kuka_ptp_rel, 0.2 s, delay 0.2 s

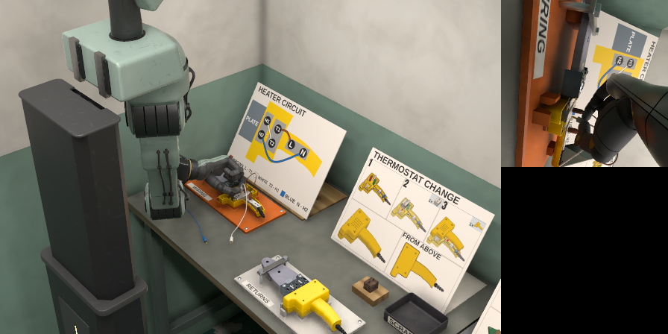R joints -55 21 56 -75 -79 31, 567 286 72, 37 -81 -44, 92 37 10, 0, tips 23 45 129, 25 66 131, 8 55 75, -14 52 67. Torso joints 739. Camera -674 -1139 1396, 56 62 -55, 74 -67 -1

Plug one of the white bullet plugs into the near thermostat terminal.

PTP_REL {A1 -0.08, A2 0.80, A3 -2.21, A4 -0.67, A5 -0.18, A6 0.77}
SET_thumb({thumb_x 0.1, thumb_y 3.2, thumb_z -2.1})
SET_index({index_x 0.5, index_y -3.1, index_z -2.8})
